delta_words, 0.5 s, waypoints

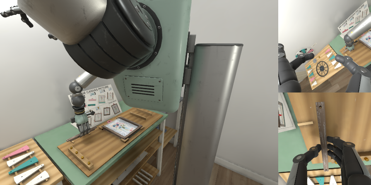R -365 537 743, -1 100 1, 76 1 -65, 12, tips 0 -16 145, 23 13 147, 0 13 146, -23 13 147. L -381 -55 560, -54 65 53, 83 52 21, 53, tips 0 36 132, 23 -103 129, 0 -34 134, -23 -102 129. Base. Camera 611, 0 32 95, 100 -2 0

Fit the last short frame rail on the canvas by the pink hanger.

R right 106 up 3 away 171 tipnear 1 ccw 3 tipright 1 close 12t500520490i500488496m500490496r500488495 L right 1 away 2 tipaway 0 open 1t500500500i500501501m500500500r500500500 B500500500
